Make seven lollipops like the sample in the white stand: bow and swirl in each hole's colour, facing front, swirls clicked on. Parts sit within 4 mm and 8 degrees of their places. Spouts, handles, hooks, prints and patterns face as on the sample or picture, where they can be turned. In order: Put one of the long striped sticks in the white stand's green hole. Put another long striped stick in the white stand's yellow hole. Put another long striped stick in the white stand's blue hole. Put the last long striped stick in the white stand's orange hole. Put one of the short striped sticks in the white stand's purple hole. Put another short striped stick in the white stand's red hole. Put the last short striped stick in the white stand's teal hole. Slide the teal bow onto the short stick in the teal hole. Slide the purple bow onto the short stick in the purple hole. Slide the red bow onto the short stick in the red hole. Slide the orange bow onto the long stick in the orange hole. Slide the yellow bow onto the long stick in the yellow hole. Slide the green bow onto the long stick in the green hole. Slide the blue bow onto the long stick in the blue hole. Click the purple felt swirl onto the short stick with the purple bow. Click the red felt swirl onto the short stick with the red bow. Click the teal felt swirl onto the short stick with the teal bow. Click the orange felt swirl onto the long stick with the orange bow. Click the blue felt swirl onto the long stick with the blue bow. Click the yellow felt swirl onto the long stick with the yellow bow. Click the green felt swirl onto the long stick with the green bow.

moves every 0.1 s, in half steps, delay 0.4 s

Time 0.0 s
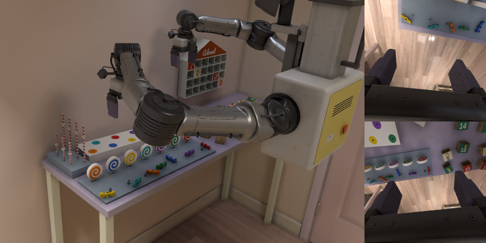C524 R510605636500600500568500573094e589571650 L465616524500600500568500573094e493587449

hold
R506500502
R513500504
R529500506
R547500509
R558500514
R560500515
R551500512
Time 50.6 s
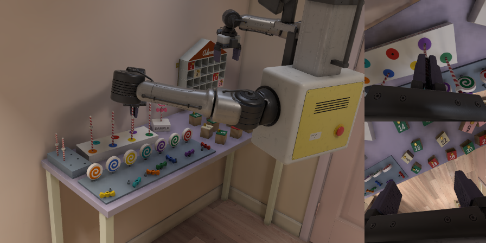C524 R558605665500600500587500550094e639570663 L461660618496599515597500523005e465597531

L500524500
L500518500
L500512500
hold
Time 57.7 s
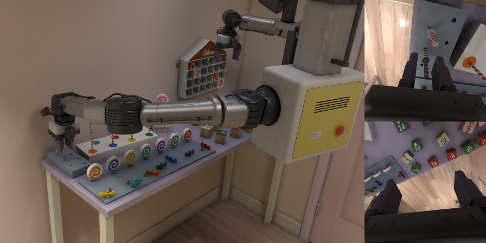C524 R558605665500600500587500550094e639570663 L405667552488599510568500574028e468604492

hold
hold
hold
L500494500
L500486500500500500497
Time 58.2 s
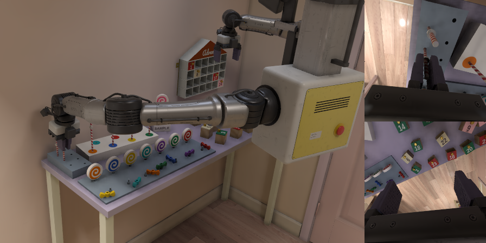C524 R558605665500600500587500550094e639570663 L405667552488599510568500574005e468604492

L500472500
L500462500
L500456500500500500506
L500452500
L501440502500506500500
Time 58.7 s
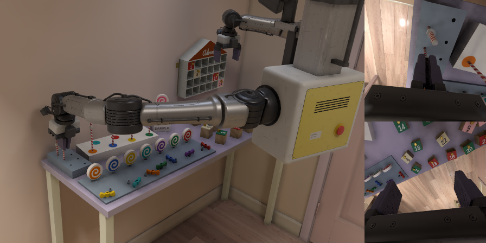C524 R558605665500600500587500550094e639570663 L405665552488599510568500574005e468604491

L506430508500512500500
L514420518498518499500
L524416532498522499500e498476514
L541432553498526499500e497474520
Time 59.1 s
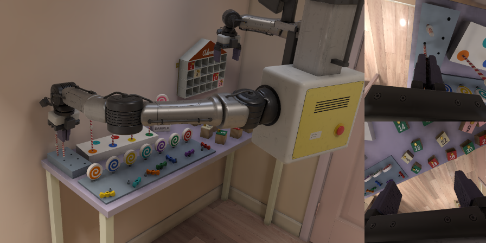C524 R558605665500600500587500550094e639570663 L405655552488599510568500573005e469602490

L554454569500528500500
L562484577501526498500
L563504580501524498500
L561520579500522500500
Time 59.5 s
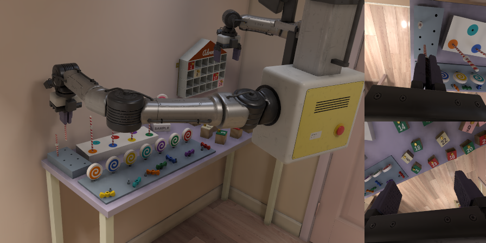C524 R558605665500600500587500550094e639570663 L409638557490599512578501563005e468598492

L561528579500520500500
L562534577501518498500e494488546
L560536577501518498500
L558540574502518501500
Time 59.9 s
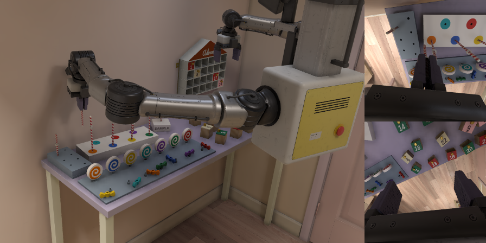C524 R558605665500600500587500550094e639570663 L422635574493599513588501547005e466596499

L555548571502518501500
L546552558500516500500
L532554542500514500500
L517548521
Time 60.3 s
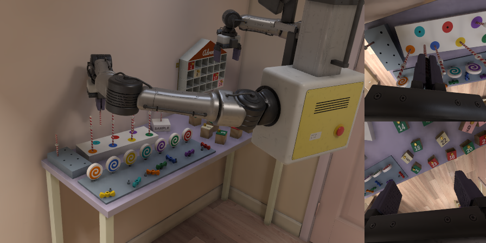C524 R558605665500600500587500550094e639570663 L434642592495599514594500534005e465595510

L505536505
L501522498
L498514499
L498508499
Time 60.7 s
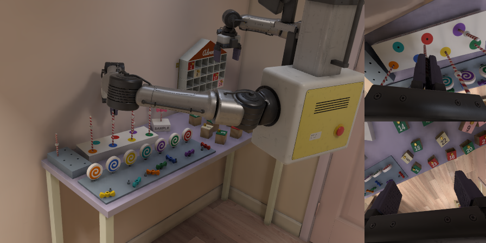C524 R558605665500600500587500550094e639570663 L443654603496599514597500523005e464597518

hold
hold
L502504501
L501508502
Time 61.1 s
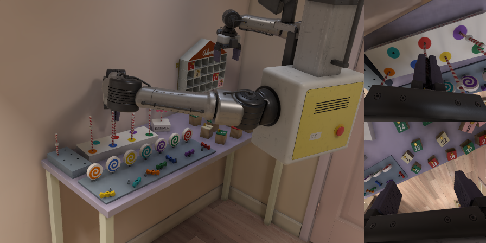C524 R558605665500600500587500550094e639570663 L443659603496599514597500523005e464599518

L501510502
L500512500
L500516500
L500520500
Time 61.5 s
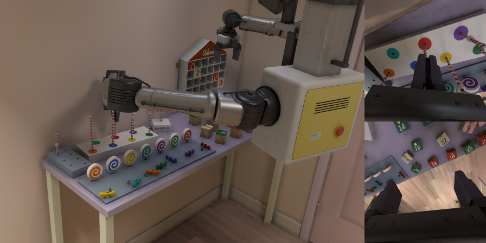C524 R558605665500600500587500550094e639570663 L443660603496599514597500523005e464599519

L500524500501502498500e500504500
L499524498e500504500
L499518498e501504498
L500512500e501504498
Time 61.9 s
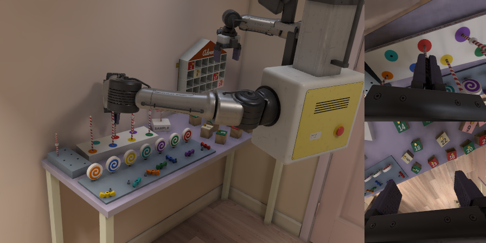C524 R558605665500600500587500550094e639570663 L443663603496599514597500523005e464600519

L500504500500500500500e501500498
Le501498498
hold
hold
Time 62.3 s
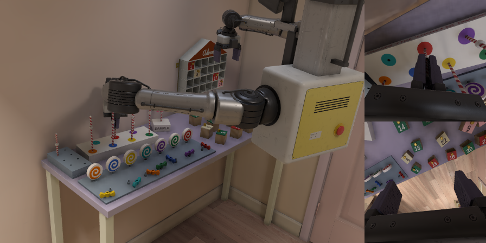C524 R558605665500600500587500550094e639570663 L443667603497599515598500522005e464601519

L500500500500500500523
hold
hold
hold
hold
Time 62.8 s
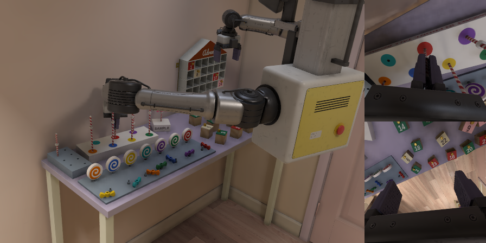C524 R558605665500600500587500550094e639570663 L443667603497599515598500522005e464601519

hold
L500498500
L502486501
L500472500
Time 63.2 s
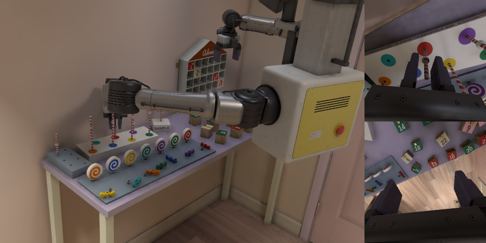C524 R558605665500600500587500550094e639570663 L443667603497599515598499522028e464601519

L500456500
L500448500
L500450500
L497460497500498500500
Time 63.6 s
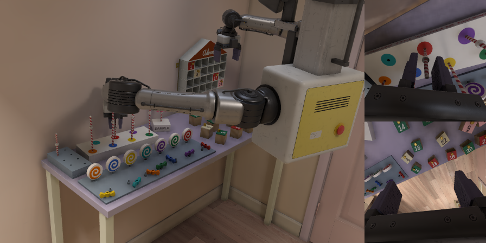C524 R558605665500600500587500550094e639570663 L443665603497599515598499522028e464600519

L478466482500492500500
L457472461499484502500
L439480444501478502500
L431486435501476502500e505496454
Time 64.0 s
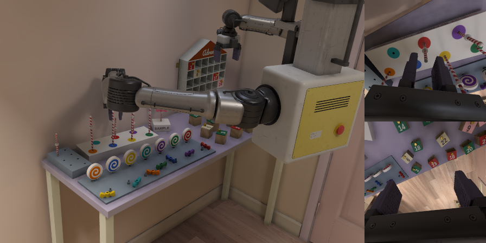C524 R558605665500600500587500550094e639570663 L443655603497599515598499522028e464598517

L427490432502476501500
L425492434502474501500
L425496434501474502500
L427498432501474502500
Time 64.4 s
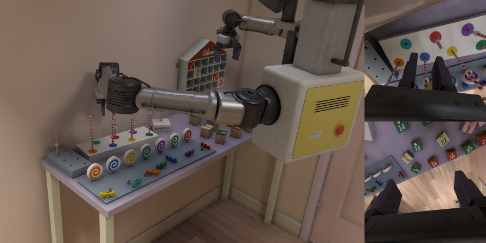C524 R558605665500600500587500550094e639570663 L433649594494599515594500535028e465597509

L427500432503474503500
L425504434503474503500
L428512437503474503500e501502490
L435518441503476503500e500500494
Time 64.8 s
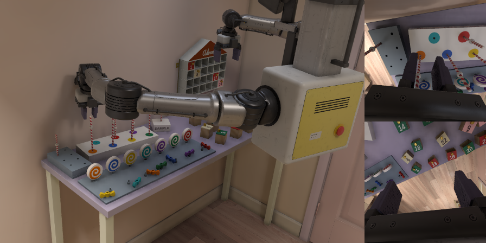C524 R558605665500600500587500550094e639570663 L418648579490598515586501552028e466599502

L456526457501480502500
L474530474502486501500
L488522490
L496510499499498502500
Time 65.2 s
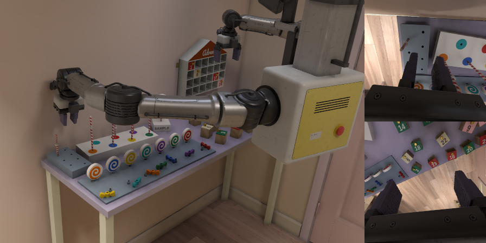C524 R558605665500600500587500550094e639570663 L402649564486598515574500568028e466600499

L499504502
L500502500500500500500
hold
hold
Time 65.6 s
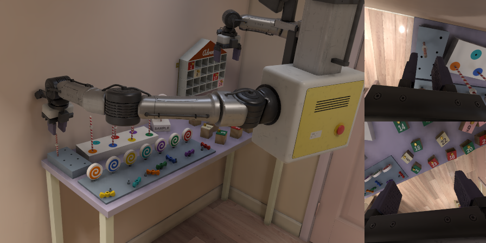C524 R558605665500600500587500550094e639570663 L397654559484598515568500573028e466601499

L500512500
L502526501
L502542501
L500552500
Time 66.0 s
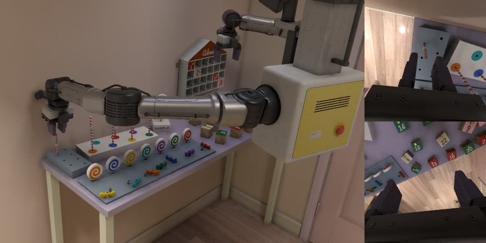C524 R558605665500600500587500550094e639570663 L397655559484598515568500574028e466601499

L500546500
L500532500
L500516500
hold
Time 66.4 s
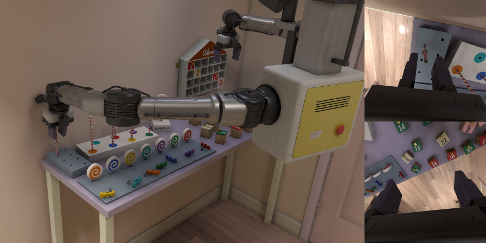C524 R558605665500600500587500550094e639570663 L397662559484598515568500574028e466603500

hold
L500500500500500500478
hold
hold
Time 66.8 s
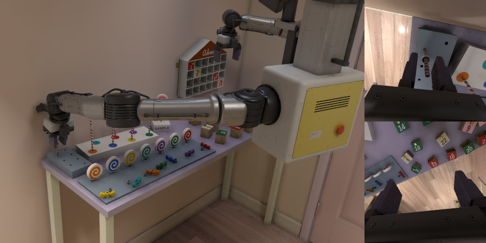C524 R558605665500600500587500550094e639570663 L397668559484598515568500574028e466604501

hold
hold
hold
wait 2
L500498500
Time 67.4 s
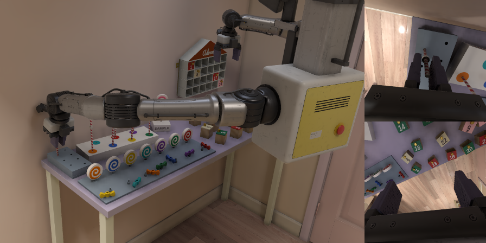C524 R558605665500600500587500550094e639570663 L397668559484598515568500574007e466604501

L500492500500500500497
L500484500
L500474500
L500464500500500500506
L500456500
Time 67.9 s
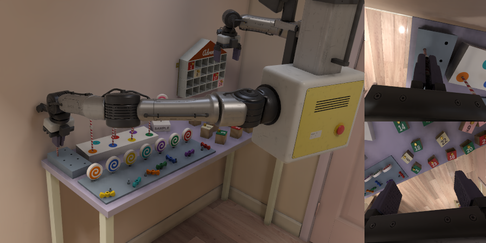C524 R558605665500600500587500550094e639570663 L397667559484598515568500574005e466604501

L501452502
L513450512498510499500
L528452526498520499500
L546462544499528498500e501484502
